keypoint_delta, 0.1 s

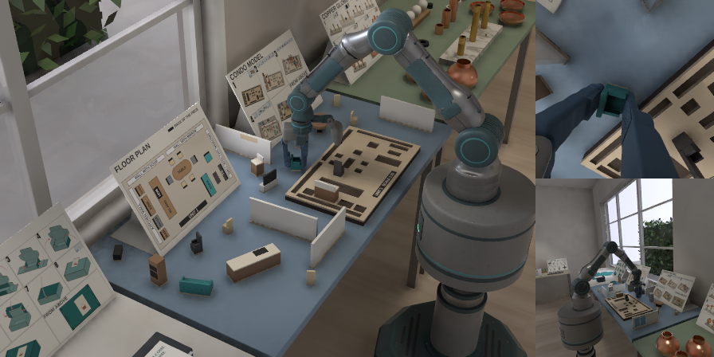R 99 1434 2085, 1 100 0, 100 -1 -6, 33. Base. Camera 1463, 0 58 81, 100 1 0

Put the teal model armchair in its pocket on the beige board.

R524469511506501499494501495
